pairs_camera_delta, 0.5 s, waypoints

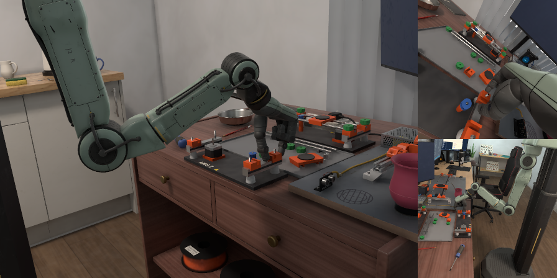R 172 34 1004, 7 95 29, 80 -23 55, 22, tips 20 28 149, 20 84 151, 9 54 77, -14 51 68. Base. Camera 412, -6 -95 -30

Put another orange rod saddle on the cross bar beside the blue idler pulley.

position x=+0 y=+1 z=+0 rotation rx=+0.0 ry=+0.0 rz=-0.1 grip=+7 thumb thumb_x=-1 thumb_y=-6 thumb_z=+0 index index_x=-1 index_y=+2 index_z=-1 middle middle_x=-1 middle_y=-1 middle_z=+10 ring ring_x=+0 ring_y=-2 ring_z=+11 | base forward=+0 left=+0 turn_left=+0.0
